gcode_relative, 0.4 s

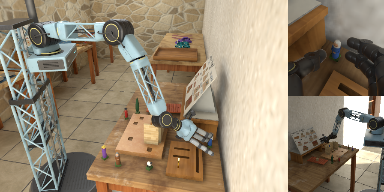R 896 -414 83, 85 12 -51, 16 -99 3, 38, tips 0 -32 176, 30 29 178, 0 29 178, -30 122 159. Camera 485 -1308 789, 9 89 -45, 99 -11 -2

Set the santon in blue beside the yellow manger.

G91 G1 X1.8 Y0.4 Z-1.0 A0.1 B0.0 C-0.4 S38.1
